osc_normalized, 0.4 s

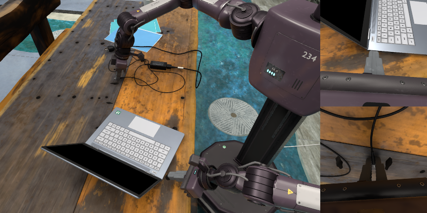R 400 -627 14, 23 -12 -97, 48 88 0, 8. L 525 -52 40, 35 -68 -64, -89 -45 0, 0. Camera 772 177 728, -43 -53 -73, -79 61 2

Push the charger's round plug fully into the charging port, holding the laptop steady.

[-0.006, 0.052, 0.089, -0.020, 0.037, 0.209, 1.00, 0.000, 0.000, 0.000, 0.000, 0.000, 0.000, 0.99]
